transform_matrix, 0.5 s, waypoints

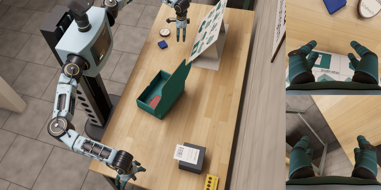R 453 -548 924, 0 0 -100, 49 87 0, 112, tips 19 -66 131, 19 66 131, -19 66 131, -19 -66 131. L 442 399 909, 0 0 -100, -24 97 0, 82, tips 19 49 131, 19 -49 131, -19 -49 131, -19 49 131. Base. Camera 729 -797 2119, -26 48 -84, 94 33 -10
right matrix: -0.871 0.491 -0.002 0.453 0.491 0.871 0.001 -0.548 0.003 0.000 -1.000 0.924; gripper: 0.112; thumb: 0.019 -0.066 0.131; index: 0.019 0.066 0.131; middle: -0.019 0.066 0.131; ring: -0.019 -0.066 0.131
left matrix: -0.971 -0.241 -0.002 0.442 -0.241 0.971 0.001 0.399 0.002 0.001 -1.000 0.909; gripper: 0.082; thumb: 0.019 0.049 0.131; index: 0.019 -0.049 0.131; middle: -0.019 -0.049 0.131; ring: -0.019 0.049 0.131
base: 0.000 0.000 0.000

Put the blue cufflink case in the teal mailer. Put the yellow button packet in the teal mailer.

right matrix: -0.872 0.489 0.000 0.453 0.489 0.872 -0.002 -0.546 -0.001 -0.002 -1.000 0.925
left matrix: -0.971 -0.241 -0.002 0.442 -0.241 0.971 0.000 0.401 0.002 0.000 -1.000 0.909; middle: -0.019 -0.050 0.131
base: 0.008 -0.030 0.073
